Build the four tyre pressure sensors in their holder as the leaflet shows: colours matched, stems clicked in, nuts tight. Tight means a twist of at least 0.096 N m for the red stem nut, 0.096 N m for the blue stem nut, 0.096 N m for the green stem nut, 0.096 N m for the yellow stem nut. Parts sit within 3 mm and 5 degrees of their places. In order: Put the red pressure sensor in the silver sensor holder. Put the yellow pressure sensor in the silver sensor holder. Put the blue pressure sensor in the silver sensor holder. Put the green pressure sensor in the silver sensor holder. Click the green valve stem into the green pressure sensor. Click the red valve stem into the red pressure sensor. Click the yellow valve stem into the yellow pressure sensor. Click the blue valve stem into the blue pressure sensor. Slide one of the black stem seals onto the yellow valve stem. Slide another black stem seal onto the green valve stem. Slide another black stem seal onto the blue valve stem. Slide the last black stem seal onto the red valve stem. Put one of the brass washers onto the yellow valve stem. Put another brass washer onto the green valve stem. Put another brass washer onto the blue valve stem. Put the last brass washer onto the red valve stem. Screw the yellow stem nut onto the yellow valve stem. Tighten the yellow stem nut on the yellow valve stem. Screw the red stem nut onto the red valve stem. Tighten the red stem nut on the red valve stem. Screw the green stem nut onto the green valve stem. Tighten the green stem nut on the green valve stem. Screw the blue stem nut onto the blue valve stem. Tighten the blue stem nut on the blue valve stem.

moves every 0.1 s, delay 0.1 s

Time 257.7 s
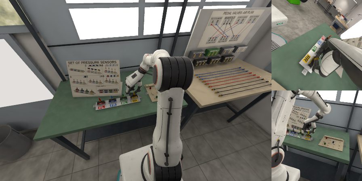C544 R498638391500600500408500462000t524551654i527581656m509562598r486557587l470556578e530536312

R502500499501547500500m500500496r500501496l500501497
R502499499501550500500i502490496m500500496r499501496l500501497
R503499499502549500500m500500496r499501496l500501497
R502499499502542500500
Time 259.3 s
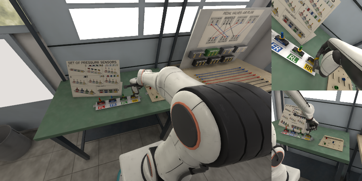C544 R500639391500600499475501597000t524552654i526581656m509564589r485561580l469559572e531527271

R500500499500514500500
R500500499500515499500
R500500499500515499500
R501500499500515499500
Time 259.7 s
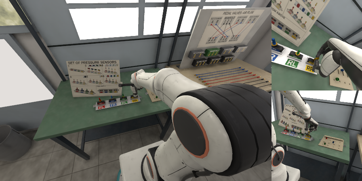C544 R499639391499600500497500600000t524552654i526581656m509564589r485561580l469559572e532527270

R501500499500514499500
R500500499499518499500
R500500498499526500500
R501500499500532500500
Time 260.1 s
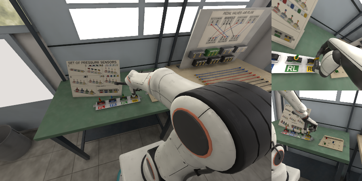C544 R500639390499600500524500597000t524552654i526581656m509564589r485561580l469559572e531527273

R501500499500535499500
R500501498499541499500
R499501498498547499500
R499501498498551499500
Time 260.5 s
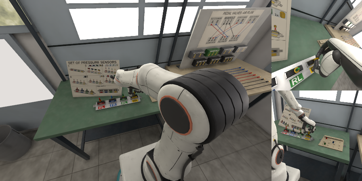C544 R500638390499600501573500568000t524552654i526581656m509564589r485561580l469559572e524528285

R498502498498553500500
R498502498498555500500
R499502498497555500500
R499502499497554501500
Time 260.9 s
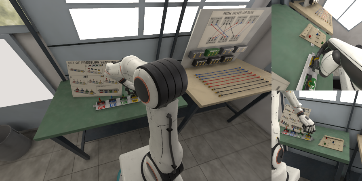C544 R499638389500600502600500494000t524552654i526581656m509564589r485561580l469559572e513535306

R499502499498554501500
R499502500498555501500
R499502500498555502500
R499502500499555502500
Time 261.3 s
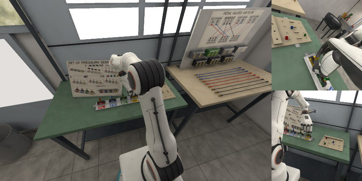C544 R499638389501600501563500422000t524552654i526581656m509564589r485561580l469559572e512544322

R499501500499553502500
R500501501499544503500
R500501501500532503500t502507497i501493496
R500500500500518502500t501502499i501497499
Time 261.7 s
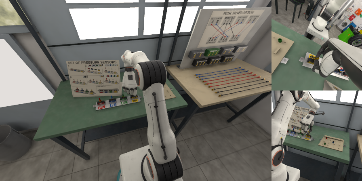C544 R498639390502600500496500400000t524551654i526581656m509564589r485561580l469559572e518547327

R500499499t500499500i500501500
Rt500499500
R501499499501497502500t500499500i500502500
R501499499501488502500t500498500i500502500
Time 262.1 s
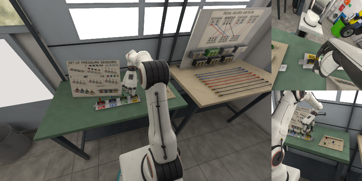C544 R498638390501600500487500401002t524550654i526582656m509564589r485561580l469559572e519546327

R500499499500475501500t500497500i499503500
R500499498500462500500
R500499498500452499500
R500499498500448499500i500502500m500498507r501499502l499500504
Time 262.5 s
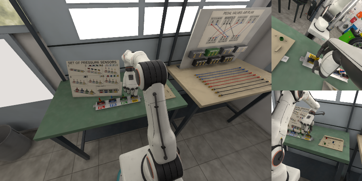C544 R498638389499600500530501405007t524547654i525585656m509564589r485561580l469559572e513545324

R501499498500447499500t500500501i500501500m500497510r501497509l500498504
R502499498501448499500m500497511r501499507l501497508
R501498499501448499500m500500509r500499504l501499505
R501498499501447499500m500500503r499500503l500500504
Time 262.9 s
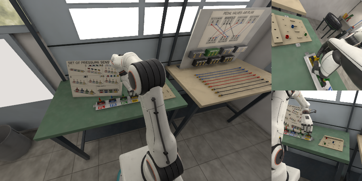C544 R499639389499600500589501455006t524547655i525587657m509561600r486559587l469556579e511537311

R501498499501447499500m500500503l501500502
R502498499501447499500m500501503r500500503l501500502
R501498500501448499500m500501503r500500503l501500502
R501498500501449500500r500500503l500500502
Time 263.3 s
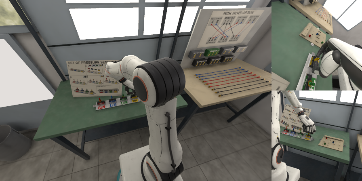C544 R500639390500600499594501533006t524547655i525587657m509561604r486558590l469557582e520529292

R501498500501450501500
R501498500502455501500r500499502l501499501
R501498500502459501500l501499501
R501498500501463501500
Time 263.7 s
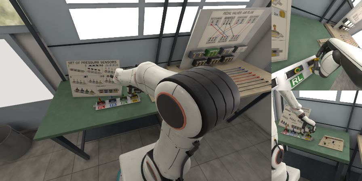C544 R500639390500600499548501588006t524547655i525587657m509562605r486558593l470556584e529527276

R501498500501473501500
R501498500502481501500
R501499500502484501500
R501499500501484501500
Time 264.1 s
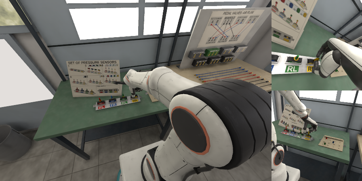C544 R500638390501600499511501599006t524547655i525587657m509562605r486557593l470556585e532527271

R501499501500484501500
R501499501500484501500
R501499501500485501500
R501499500500486501500
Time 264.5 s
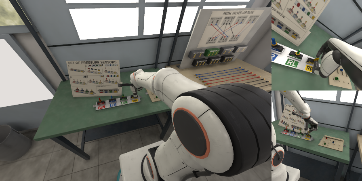C544 R500638391501600499486501599006t524547655i525587657m509562605r486557593l470556585e531527270

R501499500501486501500
R501499501501485501500
R500500501500485501500
R500500501500486501500
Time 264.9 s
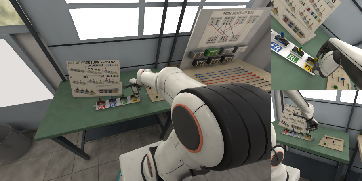C544 R500638391501600500464500593006t524547655i525587657m509562605r486557593l470556585e531527272

R500499500500485501500
R500499500499482501500
R500500500499478500500
R500500500500476501500
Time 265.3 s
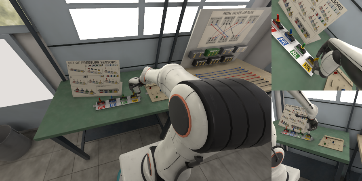C544 R499638391501600500441500581006t524547655i525587657m509562605r486557593l470556585e530527277

R499499500500476501500
R499500500499472501500
R499501500499465500500
R500501500499459500500
